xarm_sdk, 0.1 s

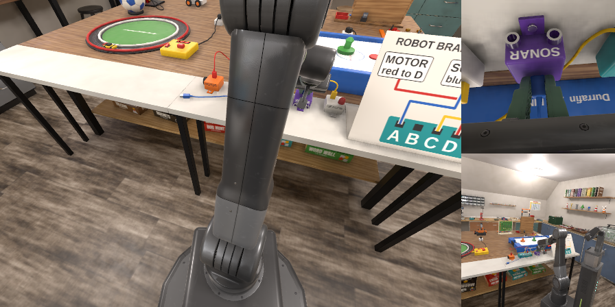R 580 -239 53, 65 -19 -74, 28 96 0, 16. Base. Camera -90 2 457, 66 3 -75, 4 -100 0
arm.set_servo_cartesian([580.5, -238.9, 53.3, 180.0, 42.4, 163.5])
arm.set_gripper_position(122)
base.move(0.0, 0.0, 0.0)

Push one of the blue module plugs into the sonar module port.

arm.set_servo_cartesian([580.1, -238.5, 55.4, 179.7, 42.6, 163.4])
arm.set_gripper_position(238)
base.move(0.0, 0.1, 0.0)
